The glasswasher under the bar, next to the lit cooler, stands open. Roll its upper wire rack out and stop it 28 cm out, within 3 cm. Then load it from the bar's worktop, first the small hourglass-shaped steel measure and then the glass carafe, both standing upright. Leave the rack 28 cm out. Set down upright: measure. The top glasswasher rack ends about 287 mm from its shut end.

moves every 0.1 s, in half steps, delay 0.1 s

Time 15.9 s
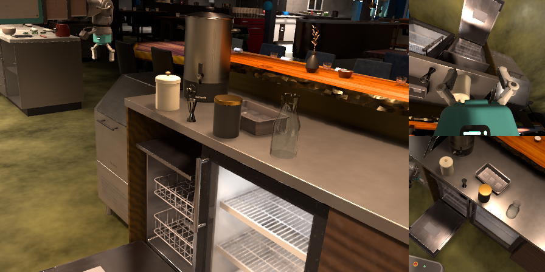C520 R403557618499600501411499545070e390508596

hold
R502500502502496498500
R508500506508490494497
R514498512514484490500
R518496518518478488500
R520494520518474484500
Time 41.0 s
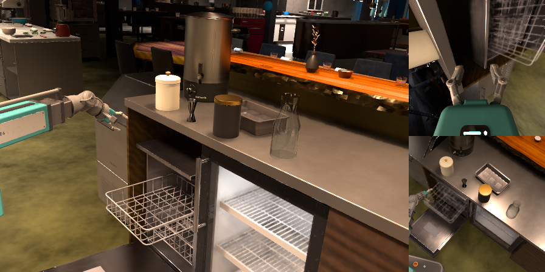C520 R416624630561561551453579462048e375595584

R500450500e500456500
R500450500e500456500
R500448500e500456500
R500446500e500456498
R500450500e500456500
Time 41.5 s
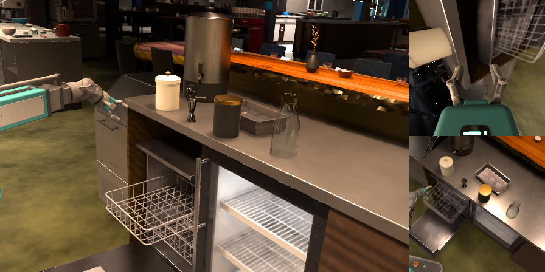C520 R416611630561561551453580462048e376583584

R500450500e500456500
R500452500e500456500
R500458500e502456502
R500468500e502464502
R500480500e502480502
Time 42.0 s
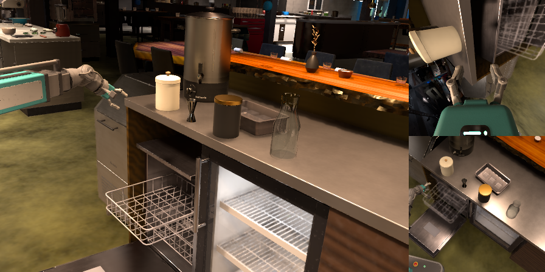C520 R416599630561562550452578461048e376570584

hold
hold
R510498498496496494500
R522496494490490488503
R536494490484484484500
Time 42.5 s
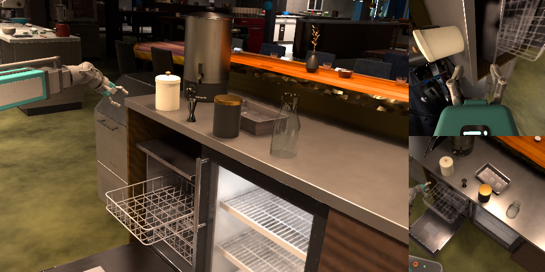C520 R418598630561561550455579458048e376568584

R542492488482482478505
R546490488480480476500
R546490488478480474500
R548490486478480474500
R548490486478480474504
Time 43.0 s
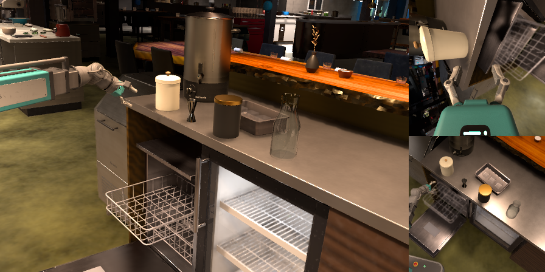C520 R430595627565558550481576438054e384567582

R548490486478482474500
R546490488478482476504
R546492486478482476500
R546490486478482474500
R548490486476484474500
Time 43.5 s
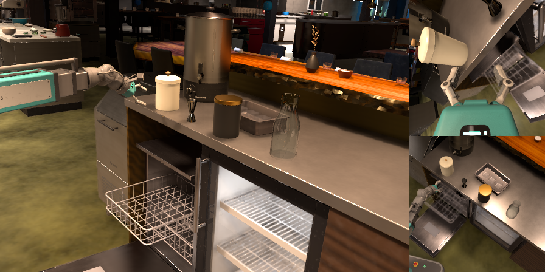C520 R443593623568553550510562422060e394567579

R546490488476484474504
R546490488476484476500
R546490488476484476503
R548490486476484474500
R546490486476484474500
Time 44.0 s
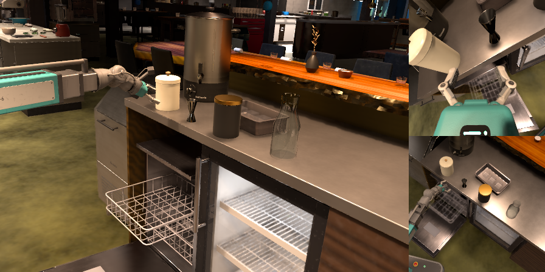C520 R455591619572547550535538414065e403567577

R546490486476486474500
R546490488476486476504
R540492490478488478500
R534492490480490482500
R524494492484494486500
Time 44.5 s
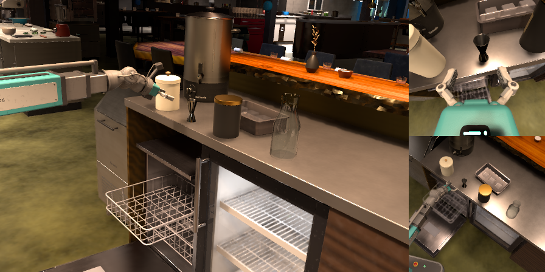C520 R467588616576542550551509415069e412568574

R518494494490496490500
hold
R502500500
R500500500
hold
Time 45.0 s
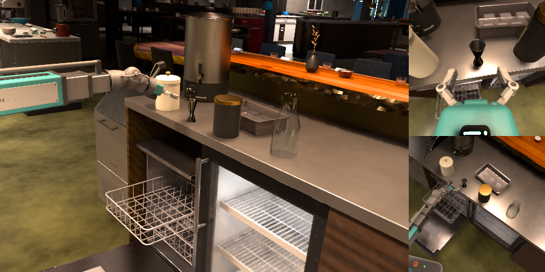C520 R470587615577541549554500416069e415567574

R502500502
R512504508498500502500
R524510516496500504500
R540516524494500508500
R552520532492500510500
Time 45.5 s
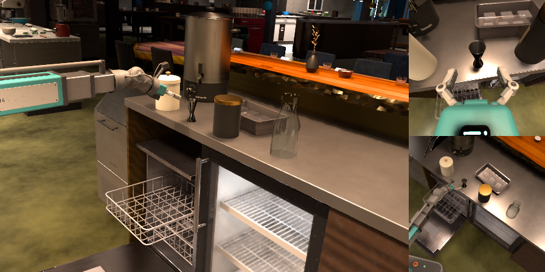C520 R474589617576544548554500416069e418567576

R554522534492500512500
R550522532492500512500
R542518526492500510500
R534516522494500510500
R526512516496500508500
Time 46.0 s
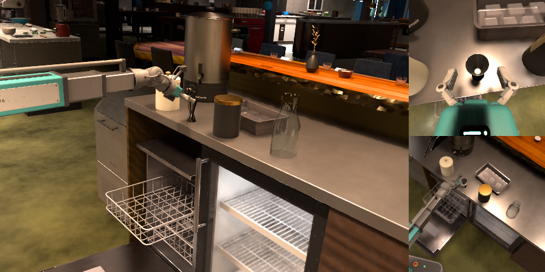C520 R487594626571555545554499416069e434567587

R518508510496500506500
R508504506
hold
hold
R500500498500500500460
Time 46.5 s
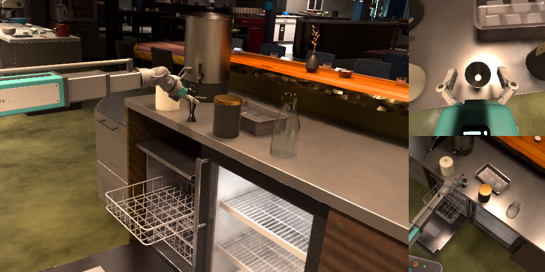C520 R491596628569558544554500416069e439567590

R500500500500500500460
R500500500500500500460
R500500500500500500460
R500500500500500500460
R500498500500500500460
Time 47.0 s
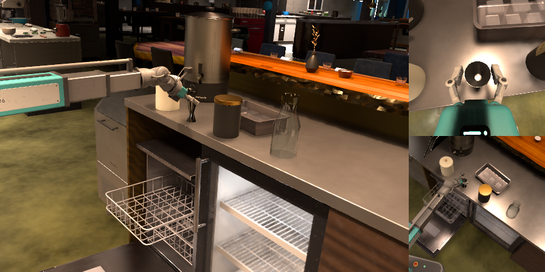C520 R491596628568558543554500416046e439567590

R500498500500500500460
R500498500500500500490
R500500500500500500490
R500500500500500500490
hold
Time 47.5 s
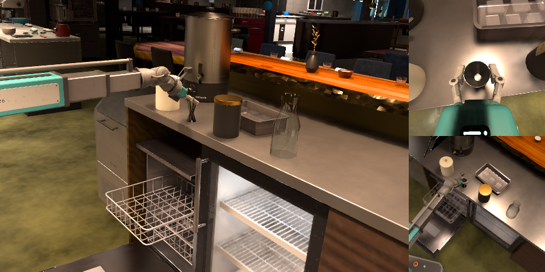C520 R491596628568558543554500416042e439567590

hold
hold
hold
R492488494504500494500
R478478492510500486500
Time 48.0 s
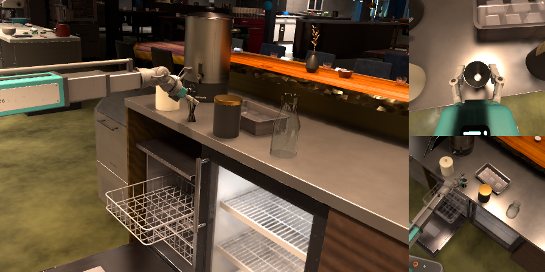C520 R491596628569558544554500416042e439567590

R446470498512498484500
R418470510510494484500
R406478522508492488500
R404490532504492494500
R406498540502492498500
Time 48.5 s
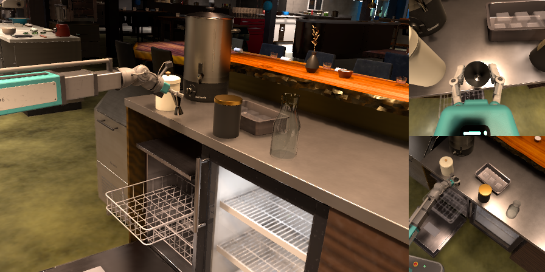C520 R472589630573545551557500418042e422567587

R406502544500490500500
R408504548498490502500
R412506552498490504500
R416508556498490504500
R420510560496490504500
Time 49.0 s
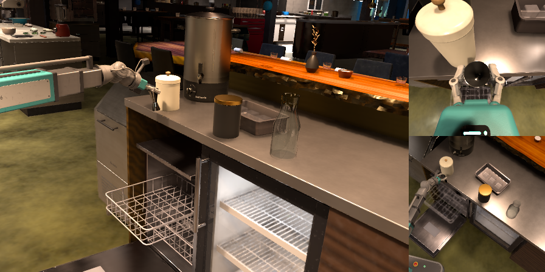C520 R447590643568547556564500423042e402567594

R422512566494492506500
R424514570494492508500
R426514570494490508500
R430514570494490508500
R438512564494492506500
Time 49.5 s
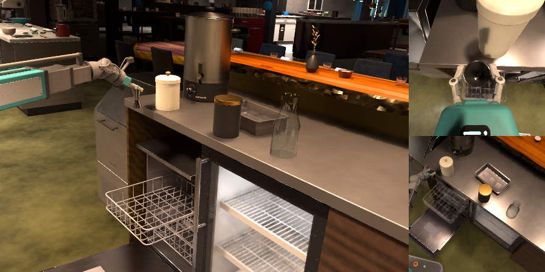C520 R426594662560554559570500429042e387567609

R448510554494492506500
R462508540
R474504528498496502500
R486502514
hold
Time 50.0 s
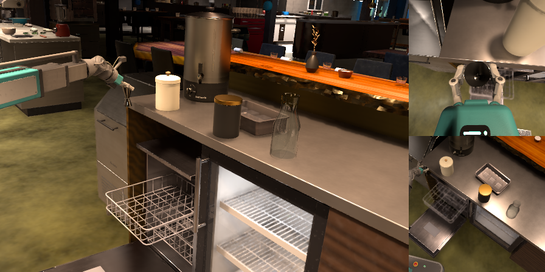C520 R415596674555558560574500432042e379567621

hold
R500500500500500500500
hold
R500504500
R500510498
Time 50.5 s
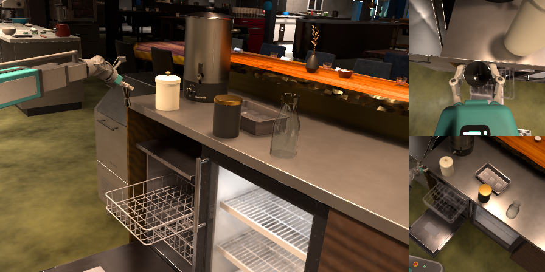C520 R415596674555558560574500432042e379567622

R500516500e500516498
R500522500e500522500
R500528500e500528500
R500536500e500536500
R500542500e500542500
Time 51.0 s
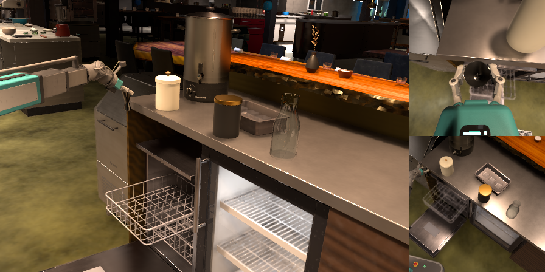C520 R415602674555558560574500432042e379572622

R500546500e502544500
R500552500e502544502
R500558498e504544504
R500556500e502544502
R500552500e502544500
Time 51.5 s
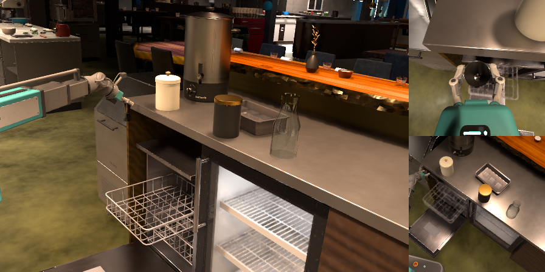C520 R415616674554560559574500432042e379587622

R500548500e500544500
R500550498e500544500
R500550498e500544500
R500550500e500544500
R500550500e500544502
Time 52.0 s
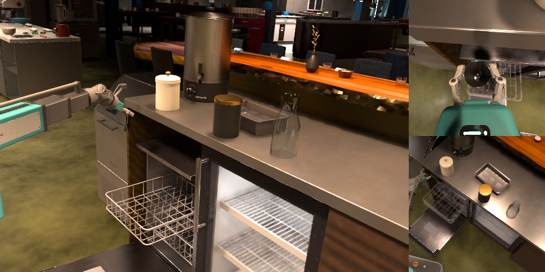C520 R415627674555559559574500432042e379597622

R500550500e500544500
R500550500e500544500
R500552500e500544500
R498552500e500544500
R500552500e500544500
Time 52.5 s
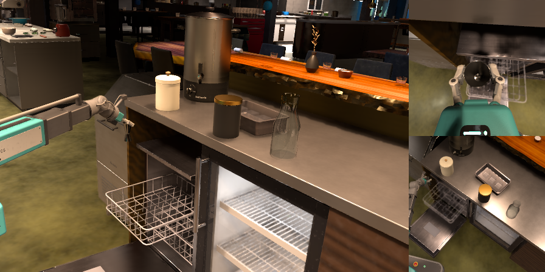C520 R415640674554560559574500432042e379610622

R500550500e500544500
R500550500e500544500
R498550498e500544500
R500552498e500544500
R500552500e502544502
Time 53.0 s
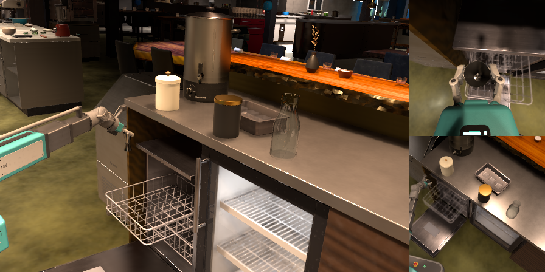C520 R415652674554560559574500432042e379622622

R500552500e502544502
R500552500e500544500
R500550500e500544500
R500550500e500544500
R500550500e500544500
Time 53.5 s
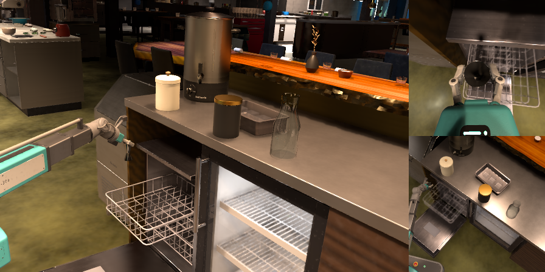C520 R415665674554560559574500432042e379635622

R500552500e502544500
R500552500e502544500
R500550500e500544500
R500552500e500544500
R500552500e500544500
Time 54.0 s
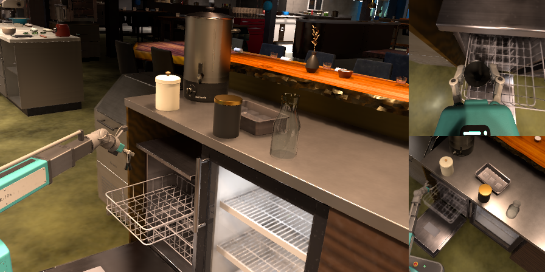C520 R415677674554560559574500432042e379647622

R500550500e500544500
R500550498e500544500
R498548498e500544498
R500544500e498544498
R500536500e498542498
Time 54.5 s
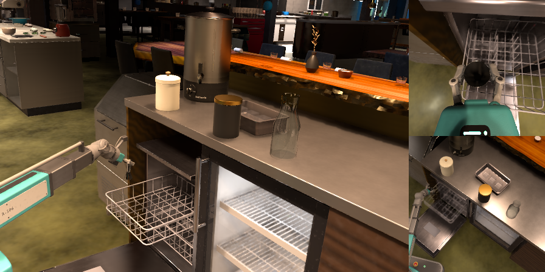C520 R415690674555559559574500432042e379660622

R500528500e498530498
R498518500e500520500
R500510500e500510500
R500504500
hold
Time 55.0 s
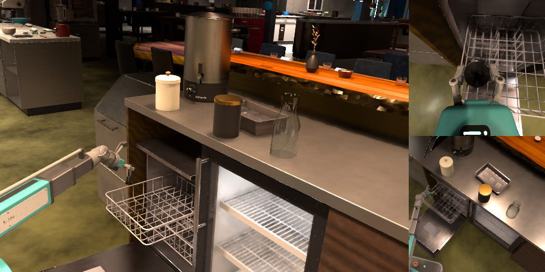C520 R415696674555558560574500432042e379667622

hold
R500502500
R500512500e500512500
R500526500e500526500
R500540500e500538500
R500550500e502544502
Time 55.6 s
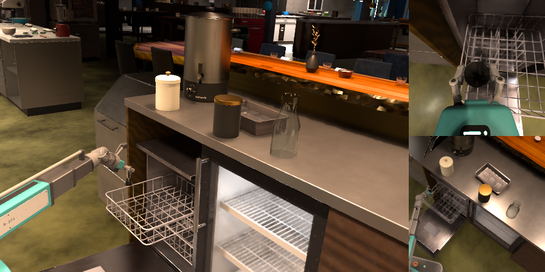C520 R415698674555558560574500432042e379670622

R500560500e504544504
R500554500e502544502
R500552500e502544500
R500550498e500544500
R500550500e500544500
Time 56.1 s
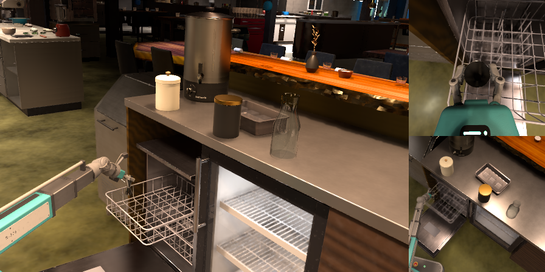C520 R415713674554560559574500432042e379685622

R500552500e500544500
R500552500e500544500
R500550500e500544500
R500542500e498544498
R500530500e498536496
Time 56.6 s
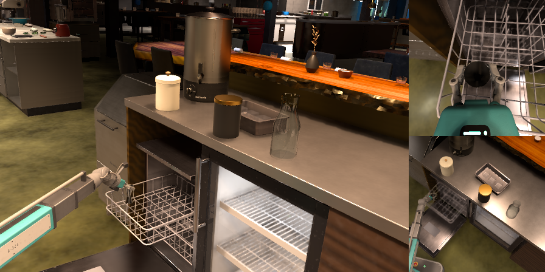C520 R415724674554560559574500432042e379695622

R498514500e498518498
hold
hold
hold
hold
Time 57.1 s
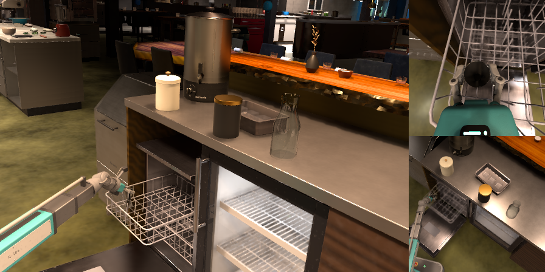C520 R415728674555558560574500432042e379700622

hold
R500502498
R500504498
R500506500
R500508500
R500508500
R500506500
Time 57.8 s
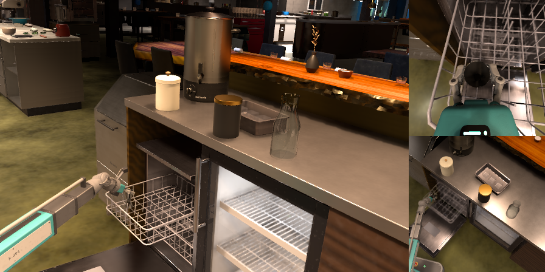C520 R415729674555558560574500432042e379701622

R500508500
R500508500
R500506500
R500500500
hold
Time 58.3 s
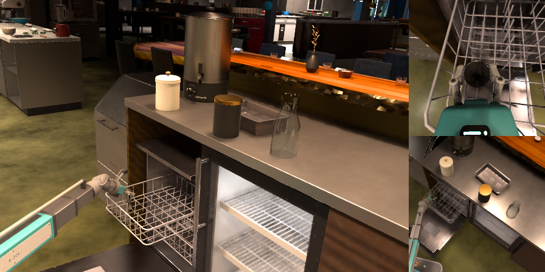C520 R415731674555558560574500432042e379703622

hold
hold
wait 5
R500500500500500500521
hold
hold
